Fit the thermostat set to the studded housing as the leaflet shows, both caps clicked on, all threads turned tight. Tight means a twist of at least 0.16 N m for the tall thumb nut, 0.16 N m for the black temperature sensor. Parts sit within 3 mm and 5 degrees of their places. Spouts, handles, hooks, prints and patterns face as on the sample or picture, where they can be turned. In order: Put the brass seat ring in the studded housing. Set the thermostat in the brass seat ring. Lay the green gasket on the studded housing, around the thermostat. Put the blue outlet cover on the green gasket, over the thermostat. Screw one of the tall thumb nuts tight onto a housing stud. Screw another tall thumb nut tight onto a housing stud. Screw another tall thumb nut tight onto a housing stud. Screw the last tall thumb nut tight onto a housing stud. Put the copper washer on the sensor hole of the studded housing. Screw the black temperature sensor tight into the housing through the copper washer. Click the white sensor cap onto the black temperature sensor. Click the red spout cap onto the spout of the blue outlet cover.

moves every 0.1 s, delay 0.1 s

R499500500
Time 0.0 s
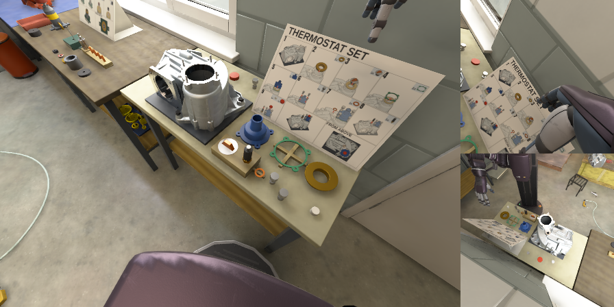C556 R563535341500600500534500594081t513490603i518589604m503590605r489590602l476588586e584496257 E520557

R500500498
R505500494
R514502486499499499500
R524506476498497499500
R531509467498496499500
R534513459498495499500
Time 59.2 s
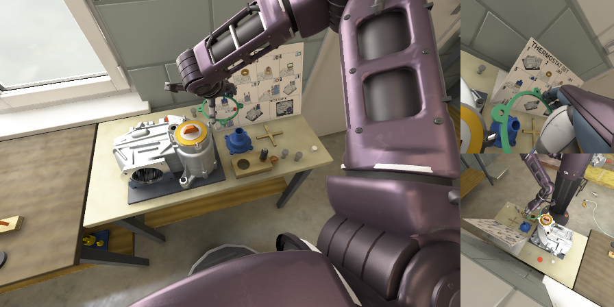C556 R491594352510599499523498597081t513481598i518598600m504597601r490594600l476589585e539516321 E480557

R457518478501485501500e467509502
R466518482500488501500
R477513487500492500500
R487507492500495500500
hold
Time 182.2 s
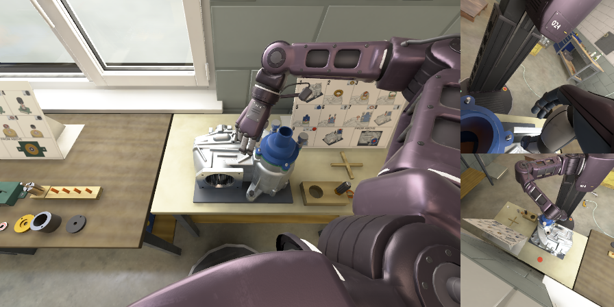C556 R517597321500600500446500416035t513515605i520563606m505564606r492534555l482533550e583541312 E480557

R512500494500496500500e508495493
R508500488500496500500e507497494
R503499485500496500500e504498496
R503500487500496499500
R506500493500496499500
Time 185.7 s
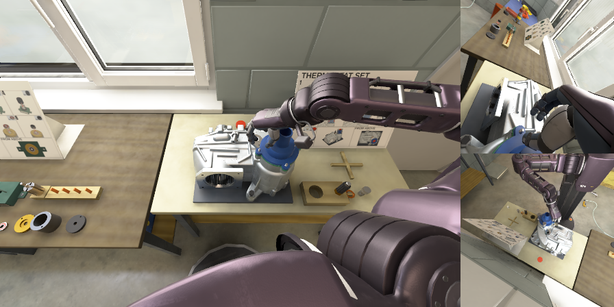C556 R522597324500600500411500546027t513519604i520559605m505559605r492534555l482533550e604547289 E480557

R499500500500461500500
R499500500500453499500
R499500500500447499500
R498499500500442500500
R498499499499441501500e467489536
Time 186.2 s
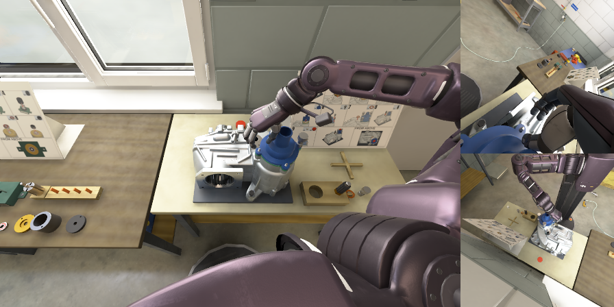C556 R522597324501600500404501471028t513519604i520560605m505560605r492534555l482533550e599544296 E480557

R498499499500442501500t500504500i500495500m500496500
R499499499500451500500t500505500e468491528
R499500499500463500500i500495500m500496500e474489520
R500500499500479500500t500504500i500495500m500496500
R500499499501494500500t500503500m500496500
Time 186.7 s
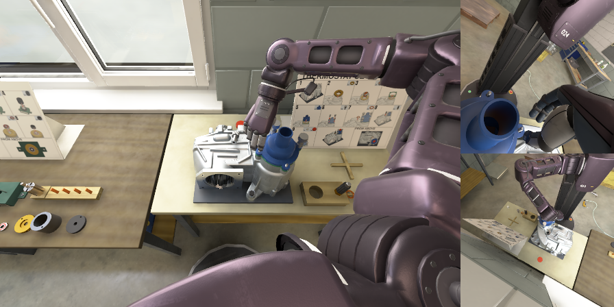C556 R521598324500600499457499410019t513523604i520555605m505555605r492534555l482533550e584540311 E480557

R500499499501510500500t500503500
R500500499500523500500t500503499i499497499
R499500499500539500500t501512496i499493498m500495498r500500498l501500498
R499500499500551499500t500502500i500498500m500499500r500501500l501500500
R500499499500558500500t501508498i499496499m500496499r500500499l500500499
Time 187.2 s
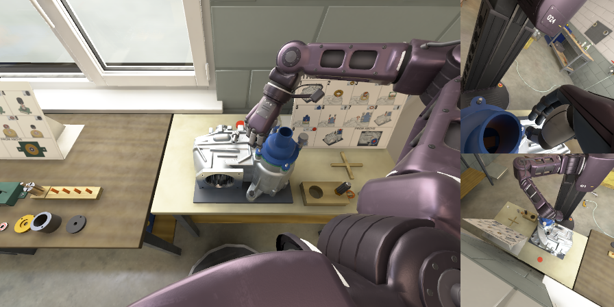C556 R521598324500600500427500431005t513532602i520547604m505550604r492534555l482533549e588540308 E480557

R500499498500559500500t499495502i500504501m500502501r500500501l500500501
R499499498500556500500m500502501
R498499499500553501500
R498500500500547501500
R499500500500538500500
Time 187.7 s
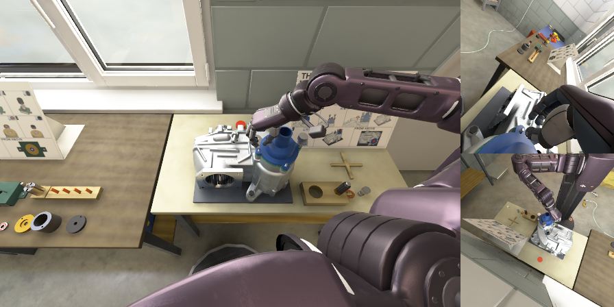C556 R521598324500600500402500522010t513528604i520551605m505551605r492534555l482533550e602546292 E480557

R499500500500525500500
R499500500500512500500
hold
hold
Rt500492500i500508500m500507500
R499500501500499500500t500488500i500512500m500512500
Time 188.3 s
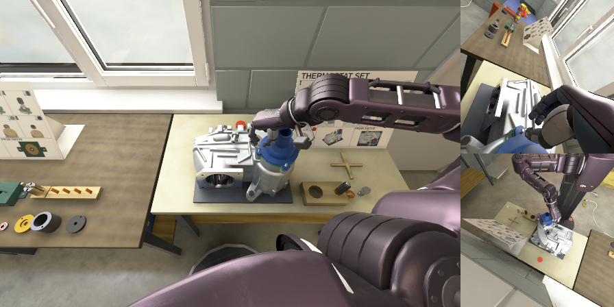C556 R521598324500600500413500550011t512528604i520551605m505551605r492534555l482533550e604548289 E480557

R500499509500496500500
R500499517500493500500
R492500518500490500500
R483500513500489500500e486486520
R484500502500488500500
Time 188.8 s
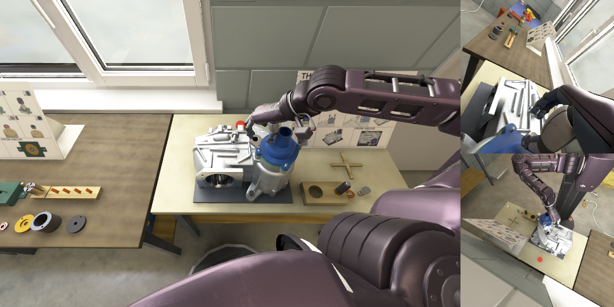C556 R521598329500600500409500542034t512516604i520563605m505563605r492534555l482533550e602546292 E480557

R493499492501488500500
R503500486500488500500
R507500486500489500500
R505500486500489500500
R499500485500488500500
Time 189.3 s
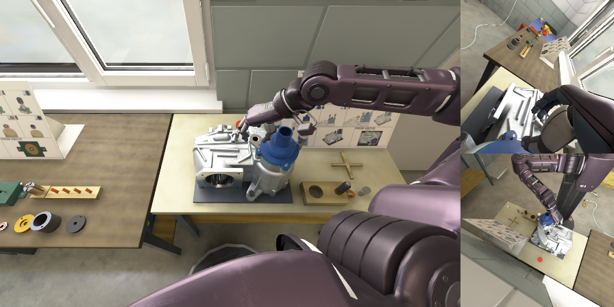C556 R519597326500600500402500522035t512516604i520563605m505563605r492534555l482533550e600544294 E480557

R492500487500488500500
R487500489500489500500
R490499490500489499500
R498500489500488499500
R510500494500488500500
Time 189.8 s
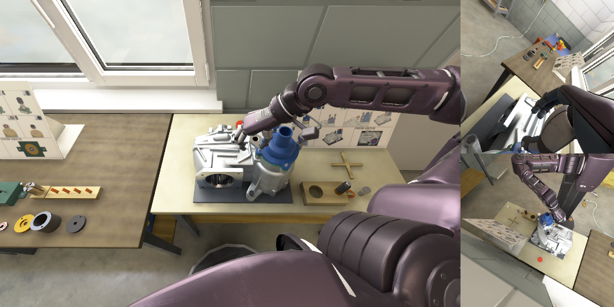C556 R516597320500600500400500502035t512516604i520563605m505563605r492534555l482533550e599544296 E480557

R517500503500489500500
R510499519500489500500
R496499530500488500500
R483500522500488500500
R478501506500488500500e478489523
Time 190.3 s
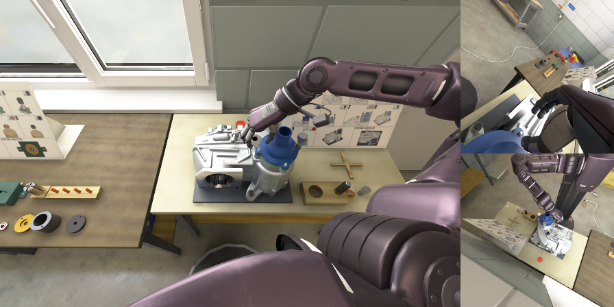C556 R519597325500600500402500481035t512516604i520563605m505563605r492534555l482533550e597543299 E480557

R487500493500489500500
R500499489500489500500
R510499491500489500500
R513500494500488500500
R511500492500488500500
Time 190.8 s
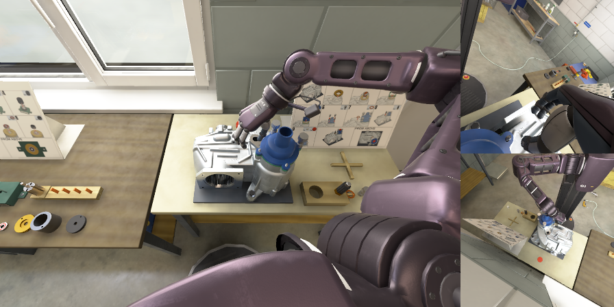C556 R516597324500600500408500461035t512516604i520563605m505563605r492534555l482533550e593541304 E480557

R507500488500489500500
R501499485500489499500
R497499484500488499500
R499500486500488500500
R504500491500489500500
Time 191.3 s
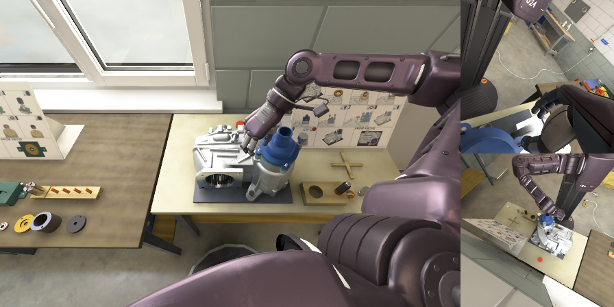C556 R519597319500600500418500443035t512516604i520563605m505563605r492534555l482533550e593542303 E480557

R511500502500489500500
R512500512500488500500i500499500m500499500
R504500517500488500500t501510499i500495499m500496499r500500499l500500499
R494500517500488499500t500503500i500497500m500497500r500500501l500499500
R492500510500485499500t501514497i500494499m500494498r500500499l500500499e480493517
